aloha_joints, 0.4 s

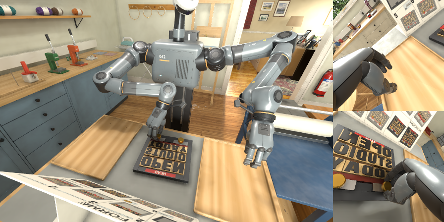R joints 61 35 -80 126 36 -107 119, 440 15 45, -6 2 -100, 93 -36 -6, 18, tips 11 30 123, 25 65 124, 6 63 123, -14 43 56. L joints 43 113 -63 129 63 -34 52, 513 387 114, 0 0 -100, -100 1 0, 39, tips 16 -18 124, 26 -74 125, 6 -74 125, -13 -40 66. Torso joints 658. Base. Camera 945 201 538, -80 -23 -55, -29 96 2
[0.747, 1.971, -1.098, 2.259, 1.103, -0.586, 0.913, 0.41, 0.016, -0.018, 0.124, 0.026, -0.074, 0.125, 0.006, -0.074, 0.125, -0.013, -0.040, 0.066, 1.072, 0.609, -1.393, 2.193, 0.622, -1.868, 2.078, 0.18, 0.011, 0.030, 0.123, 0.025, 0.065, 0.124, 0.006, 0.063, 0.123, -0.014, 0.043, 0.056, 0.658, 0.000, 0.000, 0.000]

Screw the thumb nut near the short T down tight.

[0.747, 1.970, -1.098, 2.259, 1.103, -0.586, 0.912, 0.41, 0.017, -0.019, 0.124, 0.026, -0.074, 0.125, 0.006, -0.074, 0.125, -0.013, -0.040, 0.066, 1.071, 0.609, -1.384, 2.191, 0.630, -1.865, 2.075, 0.23, 0.010, 0.028, 0.123, 0.025, 0.069, 0.124, 0.006, 0.065, 0.124, -0.014, 0.041, 0.057, 0.658, 0.000, 0.000, 0.000]
